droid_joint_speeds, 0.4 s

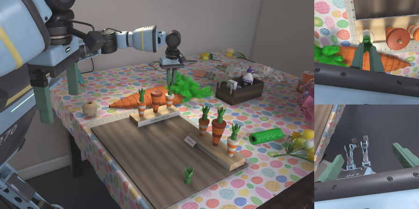R joints 158 44 -82 104 -51 114 -109, 376 -211 454, 0 0 -100, 0 -100 0, 110. L joints 129 64 -96 61 93 -94 -70, 548 578 197, 1 -1 -100, -92 -39 -1, 14. Torso joints 379. Base. Camera 610 -663 704, -9 88 -46, 99 12 5

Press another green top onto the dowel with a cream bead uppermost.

[0.01, 0.01, 0.01, 0.00, 0.01, 0.01, 0.01, 0.00, 0.19, -0.01, -0.14, 0.02, 0.05, -0.06, 0.02, 0.86, -0.004, 0.000, 0.000, 0.000]
